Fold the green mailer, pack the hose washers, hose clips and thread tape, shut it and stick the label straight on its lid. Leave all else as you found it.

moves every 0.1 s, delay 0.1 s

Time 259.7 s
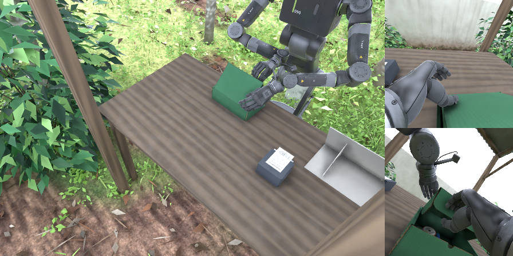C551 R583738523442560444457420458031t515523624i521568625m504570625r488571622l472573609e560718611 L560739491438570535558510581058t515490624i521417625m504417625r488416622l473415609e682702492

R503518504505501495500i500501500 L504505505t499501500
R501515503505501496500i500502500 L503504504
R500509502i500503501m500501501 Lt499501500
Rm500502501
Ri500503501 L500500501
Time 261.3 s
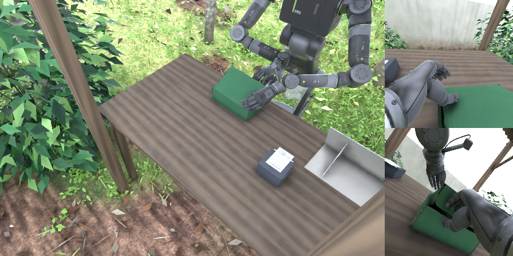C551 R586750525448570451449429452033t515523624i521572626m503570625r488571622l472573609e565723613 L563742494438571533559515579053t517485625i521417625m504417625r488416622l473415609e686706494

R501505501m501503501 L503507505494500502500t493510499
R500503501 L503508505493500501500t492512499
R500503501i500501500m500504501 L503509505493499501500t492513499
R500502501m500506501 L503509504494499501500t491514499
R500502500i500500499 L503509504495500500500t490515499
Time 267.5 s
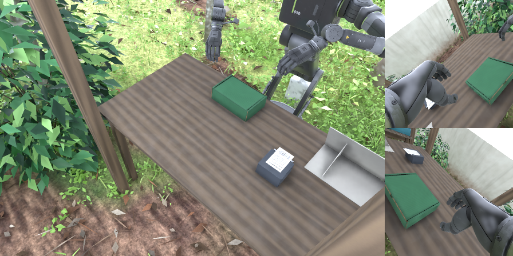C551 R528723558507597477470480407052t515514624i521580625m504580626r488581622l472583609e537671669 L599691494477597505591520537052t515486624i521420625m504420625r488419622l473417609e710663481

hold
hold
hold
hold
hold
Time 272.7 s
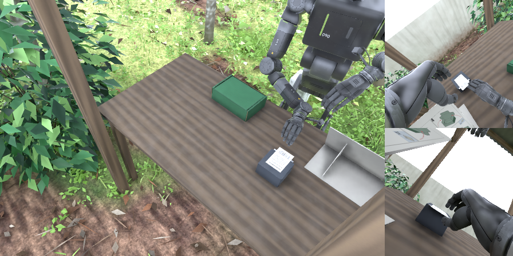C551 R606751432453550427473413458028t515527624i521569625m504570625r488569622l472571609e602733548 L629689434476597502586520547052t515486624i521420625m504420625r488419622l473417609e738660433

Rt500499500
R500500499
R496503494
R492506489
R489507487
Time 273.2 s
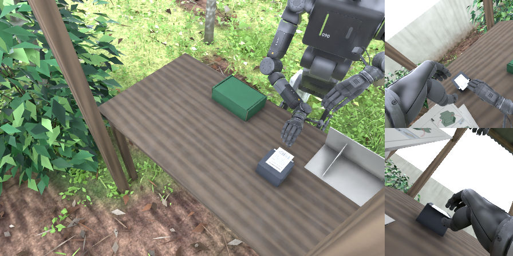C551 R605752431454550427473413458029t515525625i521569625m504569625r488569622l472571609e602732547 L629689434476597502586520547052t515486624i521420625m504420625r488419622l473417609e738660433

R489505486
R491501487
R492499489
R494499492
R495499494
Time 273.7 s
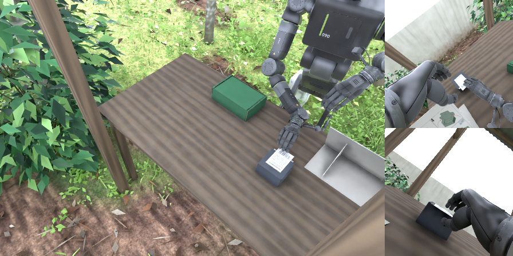C551 R600754423453550427473413458029t515525625i521569625m504569625r488569622l472571609e603730541 L629689434476597502586520547052t515486624i521420625m504420625r488419622l473417609e738660433

R497498497
hold
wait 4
R499499502
hold
hold
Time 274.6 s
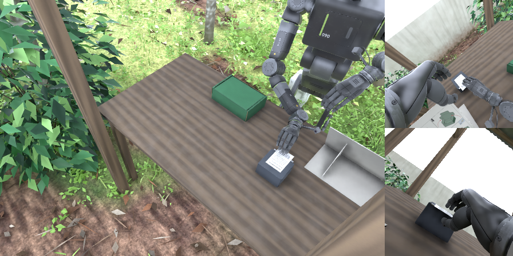C551 R599754422454550427473413458029t515525625i521569625m504569625r488569622l472571609e603729539 L629689434476597502586520547052t515486624i521420625m504420625r488419622l473417609e738660433

hold
Rt500506500i500496500m500495500r500494500l500495500
hold
Rt500505500i500496500m500495500r500494500l500495500
Rt500505500i500496500m500495500r500494500l500495500
Rt500505500i500496500m500495500r500494500l500495500
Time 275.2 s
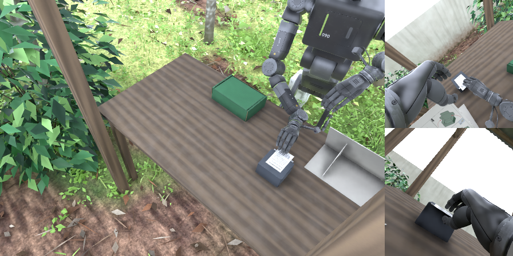C551 R599754422454550427473413458018t515531625i521564625m504564625r488563622l472566609e603729539 L629689434476597502586520547052t515486624i521420625m504420625r488419622l473417609e738660433

Rt500505500i500496500m500495500r500494500l500495500
Rt500505500i500496500m500495500r500494500l500495500
Rt500505500i500496500m500495500r500494500l500495500
Rt500505500i500496500m500495500r500495499l500495500
Rt500505500i500495500m500495500l500495500
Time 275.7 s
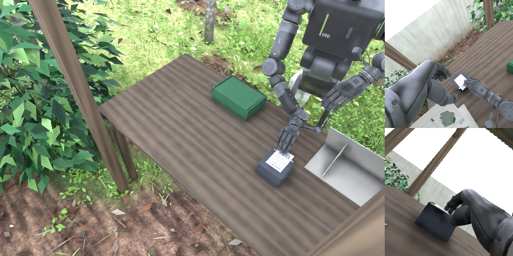C551 R599754422453550427473413458003t515538625i521558625m504556626r488553622l472558609e603729539 L629689434476597502586520547052t515486624i521420625m504420625r488419622l473417609e738660433

Rt500501499i500495500m500499499r500499499l500496500
Rt500500499i500495500m500500499
Rt500505499i500499500m500497499l500496500
Rt500510497i500498498m500496499
Rt501513496i500497498
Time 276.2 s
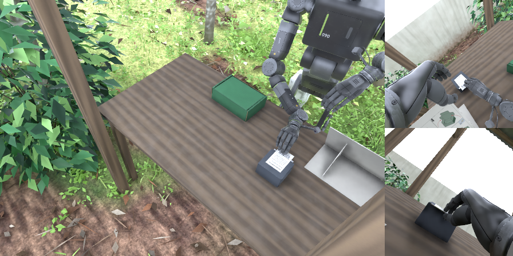C551 R599754422453550427473413458001t515538625i521554626m504554626r487552621l472551609e603729539 L629689434476597502586520547052t515486624i521420625m504420625r488419622l473417609e738660433

Rm500496498
Rt501508497i499495498m500495498r500498499
hold
Rt501508498
hold
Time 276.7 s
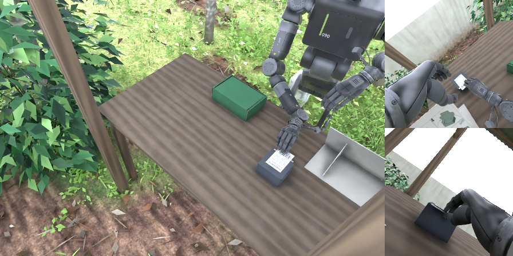C551 R599754422453550427474413458000t515541624i520554625m504554626r487552621l472550609e603729539 L629689434476597502586520547052t515486624i521420625m504420625r488419622l473417609e738660433

hold
R501496503
R504490505501500499500
R507479508
R510469511m501495498r500500501
R509460511
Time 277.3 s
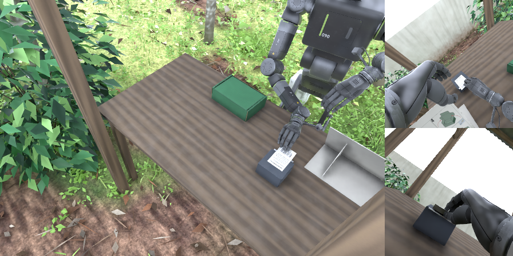C551 R601749424454551427473414457000t516542624i520554625m504553625r487551621l472550609e602730542 L628689434476597502586520547052t515486624i521420625m504420625r488419622l473417609e738660433

R509458511e493500506
R507461508
R505468507t499507497m500497498r500499499
R503481504
hold
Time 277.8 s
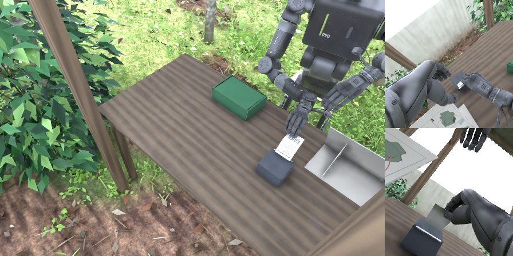C551 R605731428454551427473414457000t516542624i520554625m504552625r487551621l472550609e599730545 L629689434476597502586520547052t515486624i521420625m504420625r488419622l473417609e738660433

R500497501
hold
R500497502
R500490502
R500481501
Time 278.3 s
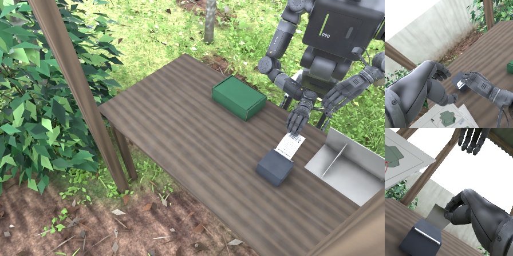C551 R605729428454551427473414457000t515542624i520554625m504552625r487550621l472550609e598730545 L629689434476597502586520547052t515486624i521420625m504420625r488419622l473417609e738660433

R500475501
R500475501
R500484502
hold
hold
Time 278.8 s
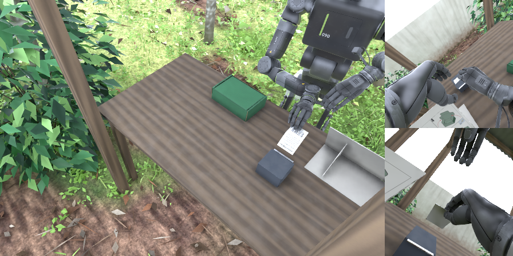C551 R605720428454551427473414457000t515542624i520554625m504552625r487550621l472550609e598729544 L629689434476597502586520547052t515486624i521420625m504420625r488419622l473417609e738660433

hold
B498497499
B493490494
B485479488
R498497505t499506498m500496498 B477468482
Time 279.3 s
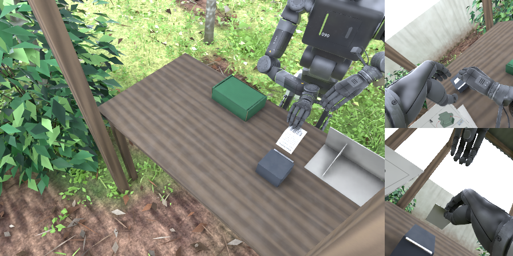C551 R603720431453551428473414457000t515542624i520554625m504552625r487550621l472550609e597729546 L627690437476597503586520546052t515486624i521420625m504420625r488419622l473417609e737660434

B470458477
B465452473
B462448471
B462448471
B464450472
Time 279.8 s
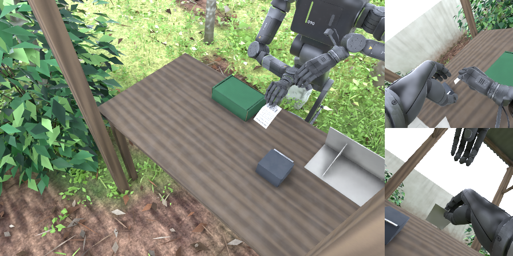C551 R584720467447551432469414460000t515542624i520554625m504552625r487550621l472550609e589729579 L608689471476597504590520538052t515486624i521420625m504420625r488419622l473417609e719660455

B467455475
B472462479
B479471483
B487481489
hold
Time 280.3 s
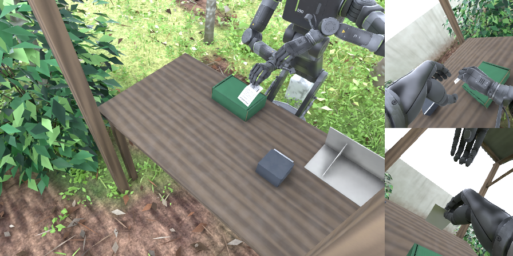C551 R571719499442550436466414463000t515542624i520554625m504552625r487550621l472550609e585729611 L595689501477597506593520531052t515486624i521420625m504420625r488419622l473417609e704660477

hold
hold
hold
hold
hold
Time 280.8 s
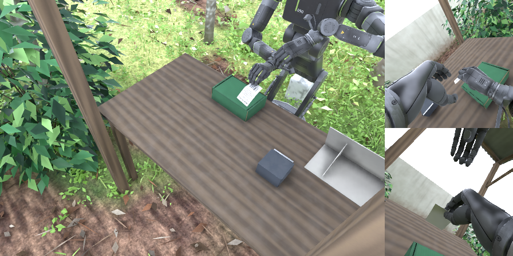C551 R571720498441551437466414463000t515542624i520554625m504552625r487550621l472550609e585729614 L595689500477597507593520531052t515486624i521420625m504420625r488419622l473417609e703660479

hold
hold
hold
hold
R499499504 L499501502i500501500
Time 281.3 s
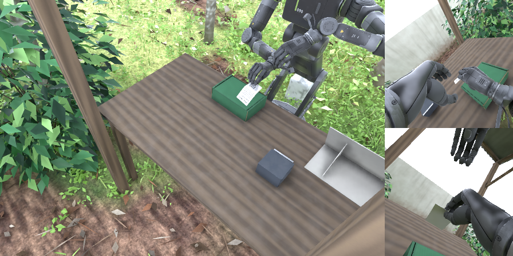C551 R571720499441551437466414463000t515542624i520554625m504552625r487550621l472550609e584729614 L595689501477597506593520531052t515486624i521420625m504420625r488419622l473417609e702660479

R495502515498499500500 L493510505500500498500t500498500r499503500l500503500
R491506528496499499500 L486522507501499497500t500492500i500504500m500502500r499506500l500506500
R486511541493498499500 L480533508502499495500t500495500i500505500m500505500r500504500l500504500
R483512548492498499500e485504551 L476540509502499495500t500496500i500505500r500505500l500504500
R483514551492498499500e485500553 L475543509502498494500t500497500i500505500m500505500r500505500l500504500
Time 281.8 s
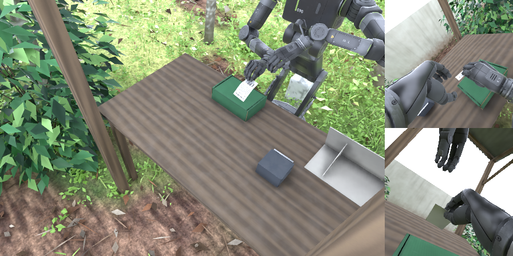C551 R567723511443547432465412468000t515542624i520554625m504552625r487550621l472550609e582731625 L589700503482598508594515532042t515481624i521424625m504423625r487424622l473422609e696664479

R485514548492498499500e488497550 L475543510501498494500t500497500i500505500m500505500r500505500l500504500
R488517539494498499500 L476543509501498495500t500496500i500505500m500505500r500505500l500504500
R491521530495499499500 L476544509502499495500t500496500i500505500m500505500r500505500l500504500
R496525517 L476543508502499495500t500496500i500505500m500505500r500505500l500504500e469517509
R500527508499500500500 L476541508502499495500t500496500i500505500m500505500r500505500l500504500
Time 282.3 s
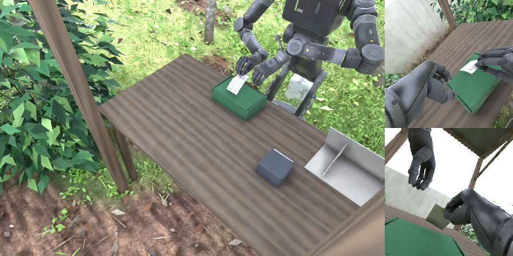C551 R560732531446540426464409477000t515542624i520554625m504552625r487550621l472550609e577730648 L576723507492599511594504535030t515476624i521432625m504431625r487432622l473428609e679673482

R502525504 L479537508502498495500t500496500i500505500m500505500r500505500l500505500
R504521504 L484530507501498496500t500496500i500504500m500505500l500505500
R505518504 L491516504t500495500l500504500
R505516504 Lt500496499i500503499m500501500
R504514503 L501499500t500491497i500505498m500502499
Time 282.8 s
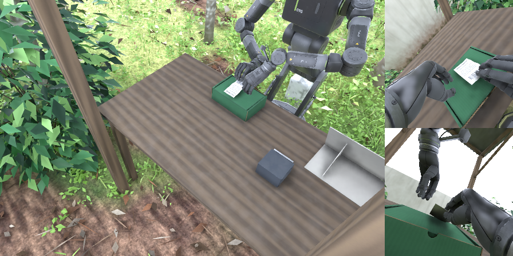C551 R561744533446540426465409477000t515542624i520554625m504552625r487550621l472550609e579732650 L568738510499599513593496537016t515469624i521438625m504438625r487438622l473435609e666680487

R503510502 Lt500499500i500501500m499500500
R502505502 Lt500497500i500501500m500501500
R501502501 Lt500495499i500502500m500502500
Lt500502501i500498501m500500501
Lm500499500
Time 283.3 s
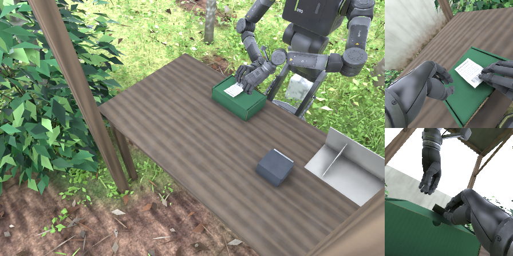C551 R562748534446540426465409477000t515542624i520554625m504552625r487550621l472550609e581732650 L568738510498599513593497537007t515462623i521442625m504439625r487438622l473435609e666681487

hold
hold
hold
R501498500 L500498501
hold
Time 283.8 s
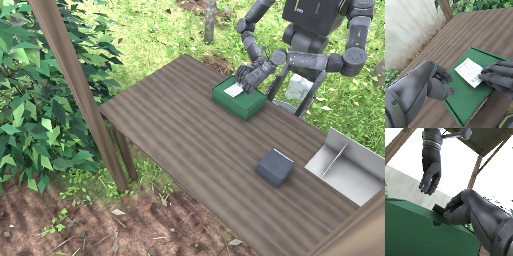C551 R562748533446540426465409477000t515542624i520554625m504552625r487550621l472550609e581732650 L568738510498599513593497537014t515467624i521439626m504438625r487438622l473435609e666681487

hold
L501499501
hold
R501499501501499501500
R500499501502497502500
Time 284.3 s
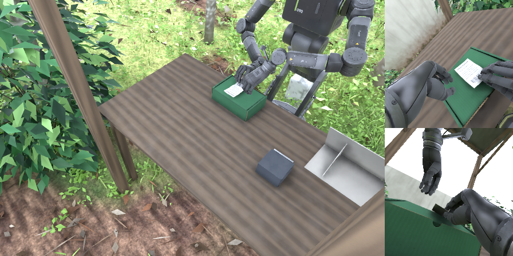C551 R562748533446540426465409477000t515542624i520554625m504552625r487550621l472550609e581732650 L568738510498599513593497537014t515467624i521439626m504438625r487438622l473435609e666680487

R500499502504496503500
R499499502505495505500
R500499502505495505500
R499499502504495505500
R500499501503496503500
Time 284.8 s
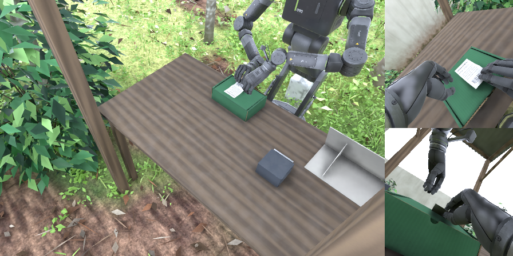C551 R562748534449542425473409468000t515542624i520554625m504552625r487550621l472550609e577730652 L568738510498599513593497537014t515467624i521439626m504438625r487438622l473435609e666680487

hold
hold
L491502504501500497500
L480505509502500493500
L470508513503501489500
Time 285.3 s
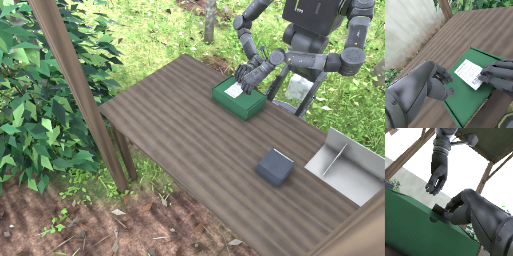C551 R562748534450543424476409465000t515542624i520554625m504552625r487550621l472550609e575729653 L566739511501599514593494537014t515467624i521439626m504438625r487438622l473435609e665681488

L466509514503501488500
R501499501 L467509515503500489500
L473509513502500491500
L483509508501500494500
L492509505501500497500
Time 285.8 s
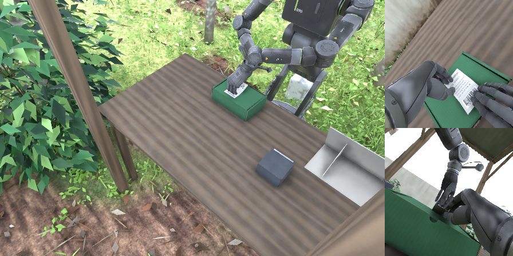C551 R562748534450543424475410465000t515542624i520554625m504552625r487550621l472550609e576729653 L551744518520596519590474535014t515467624i521439626m504438625r487438622l473435609e642681502

L498509501e493501507
L500509500
L500507500
L500506501
L501503501
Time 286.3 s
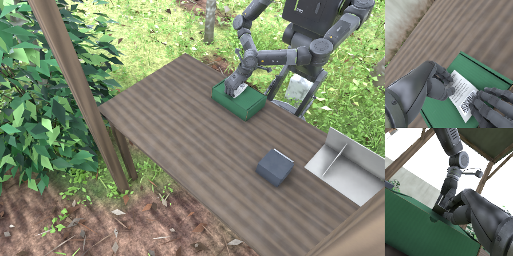C551 R562748534450543424476409465000t515542624i520554625m504552625r487550621l472550609e576729653 L549749519522596519590473535014t515467624i521439626m504438625r487438622l473435609e638682507

hold
hold
hold
hold
hold
L501500500
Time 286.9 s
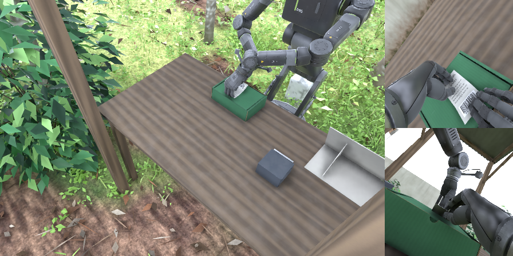C551 R562748534450543424476409465000t515542624i520554625m504552625r487550621l472550609e576729653 L549749519522596519590473535014t515467624i521439626m504438625r487438622l473435609e638682507

L501503500
L501505500
L502507500i500499500
Rt499504499i501497499m500498499r500501501 L503510500500500499500i500498500m500499501
L503512500i500496500m499498502
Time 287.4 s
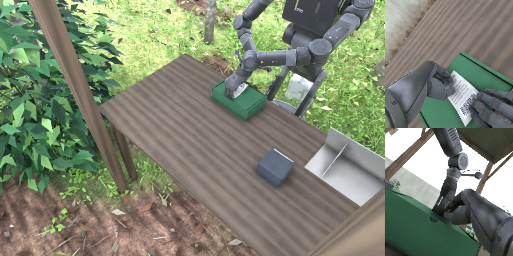C551 R562748534450542424476409465000t515542624i520554625m504552625r487550621l472550609e576729653 L548750519521596519590474535012t515468625i521441625m504441624r487439621l473435609e638683507

Ri500497499 L504512500i500495501m499496503
Rr500499500 Li500494502r500496502
L505512500i500493502m500493504r500495502
Li501492503m500492505r500494502
Li501491503m500491505
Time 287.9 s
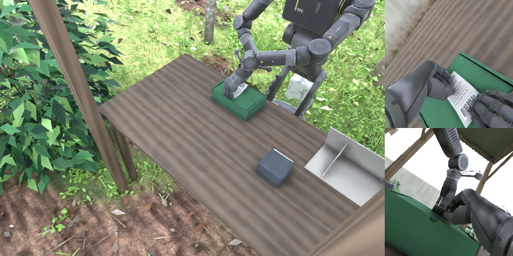C551 R562748534450542424476409465000t515541624i521554625m504552625r487550622l472550609e576729653 L548750519520596518590474535010t515468625i521443624m504443623r488441620l473435609e637683508

L502496499i501490503m499490505r500493502
L506489500501499497500i501489503m499489505
L508487502i500492502r500497501
L511490506500500499500i500503499m500501499r500502500
L512494509i499506499m501505498r500503499
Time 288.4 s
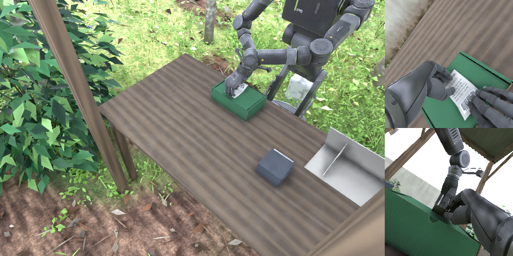C551 R562748534450543424475410465000t515541624i521554625m504552625r487550622l472550609e576729653 L550747519523596519589472536021t515468625i521432627m503432628r488434622l473435609e638682506

L511500509i500505499m501505498r500503499
L508506507m500503498
L505512504
L502512501
L501506500
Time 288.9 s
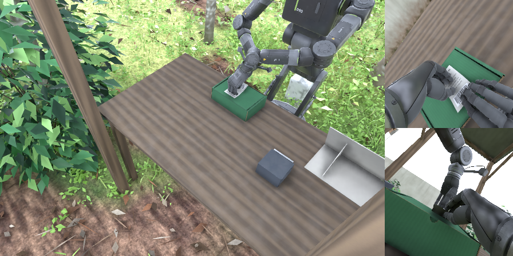C551 R562748534450543424476410465000t515541625i521554625m504552625r487550622l472550609e576729653 L554750522523596519589472536014t515468625i521439625m504438625r488438622l473436609e641683504

hold
Lm500499501
hold
Rt500506498r500499500 L503504500i500497501
Rm501497499 L503506500i499496501m500498502
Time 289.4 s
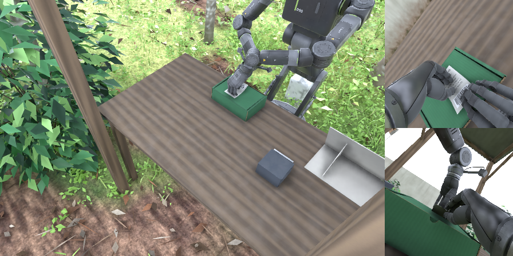C551 R562748534450543424476409465000t515541625i521554625m504552625r487550622l472550609e576729653 L553750522523596518589472536013t515468625i521441625m504439624r488438622l473436609e641684504

Ri500496499 L503509500
Rr500499500 L504512501i500495501
L504513501i500494502m501496503
L505514501i500492502m501494503
Rm500497498r500499500 L505515501
